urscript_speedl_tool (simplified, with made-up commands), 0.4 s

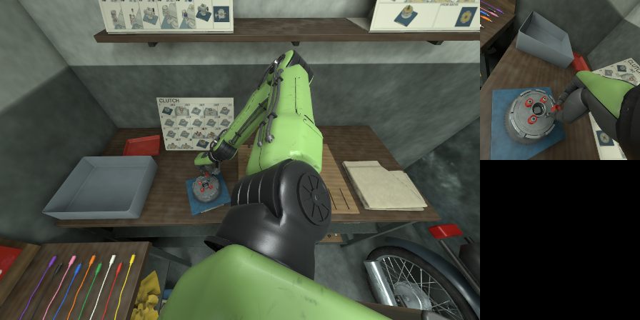R -153 607 398, 0 100 0, -93 0 36, 5, tips 16 31 125, 16 58 126, 7 44 66, -10 42 59. Base. Head -66 52. Camera 743, 0 79 61, 100 0 0

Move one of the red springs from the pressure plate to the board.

speedl(in_tool([-0.002, -0.003, -0.081, 0.00, 0.00, 0.00]), a=5)
rq_move(255)
set_thumb([0.000, 0.000, 0.000])
set_index([0.000, 0.000, 0.000])
set_middle([0.000, 0.000, 0.000])
set_ring([0.000, 0.000, 0.000])
set_base([0.000, 0.000, 0.000])
set_head([0.00, 0.00])
